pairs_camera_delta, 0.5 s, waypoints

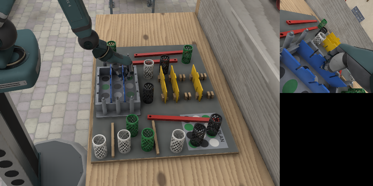R -69 -67 1107, 4 75 66, 98 -16 12, 0, tips 14 39 125, 24 54 125, 6 52 126. Base. Camera 843, 2 -70 -71

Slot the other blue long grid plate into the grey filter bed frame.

position x=-1 y=+8 z=+6 rotation rx=-0.1 ry=+0.2 rz=+0.2 thumb thumb_x=-2 thumb_y=+11 thumb_z=-4 index index_x=-1 index_y=-4 index_z=-1 middle middle_x=-1 middle_y=-8 middle_z=-4 | base forward=+0 left=+0 turn_left=+0.0
